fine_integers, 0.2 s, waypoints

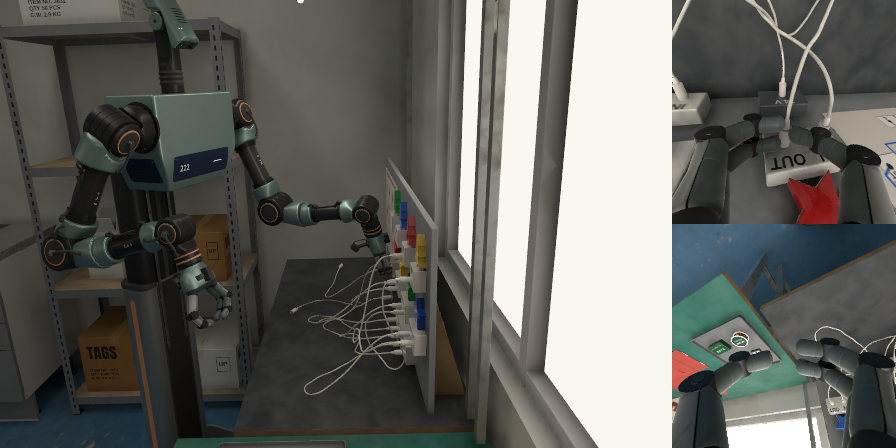R 331 -263 220, 38 0 -93, 0 100 0, 22, tips 0 -20 129, 12 19 131, -12 19 131. L 537 342 158, 15 33 -93, -43 87 24, 5, tips 0 13 131, 12 -7 131, -12 -10 131. Base. Camera 1029 -1083 740, -41 87 -27, 91 41 -3
33082,-26258,21973,-14,27554,-40,2214,0,-1992,12948,1152,1941,13058,-1151,1923,13081,53737,34220,15844,-6064,28281,4321,464,0,1323,13053,1152,-688,13051,-1151,-1014,13089,0,0,0

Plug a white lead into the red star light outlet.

33226,-26202,21938,-15,27579,-47,2227,0,-1983,12908,1151,1918,13046,-1152,1915,13089,54621,34519,16124,-6006,28183,4321,0,0,-676,11501,1151,864,12002,-1151,729,11946,25,17,-2
